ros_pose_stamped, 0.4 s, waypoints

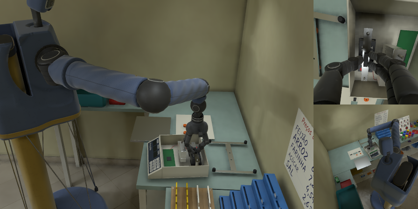R 655 -537 82, 1 0 -100, -91 41 -1, 11, tips 0 -17 177, 15 16 178, -15 16 178. Base. Camera -79 -1553 1048, 39 78 -49, 89 -45 -1
pose: {position: {x: 0.6553, y: -0.5368, z: 0.0816}, orientation: {x: -0.545, y: 0.838, z: -0.002, w: 0.002}}
gripper: {position: 0.0112}
thumb: {thumb_x: 0.0000, thumb_y: -0.0173, thumb_z: 0.1766}
index: {index_x: 0.0152, index_y: 0.0163, index_z: 0.1784}
middle: {middle_x: -0.0152, middle_y: 0.0164, middle_z: 0.1784}
base: {forward: 0.0000, left: 0.0000, turn_left: 0.000}

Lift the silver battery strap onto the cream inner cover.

pose: {position: {x: 0.6555, y: -0.5368, z: 0.0811}, orientation: {x: -0.545, y: 0.838, z: -0.002, w: 0.002}}
gripper: {position: 0.0000}
thumb: {thumb_x: 0.0000, thumb_y: -0.0040, thumb_z: 0.1713}
index: {index_x: 0.0152, index_y: 0.0048, index_z: 0.1738}
middle: {middle_x: -0.0152, middle_y: 0.0050, middle_z: 0.1740}
